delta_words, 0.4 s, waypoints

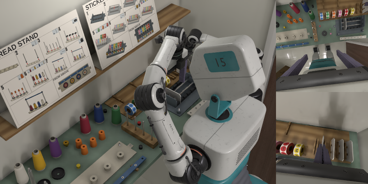R 169 1300 1721, -36 88 31, 64 0 76, 3. L 119 1036 1207, 0 100 0, 64 0 77, 128. Base. Camera 1382, -1 66 75, 100 2 0

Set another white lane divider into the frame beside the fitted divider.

R left 3 up 49 near 128 tipaway 0 close 3 L right 0 B500500500
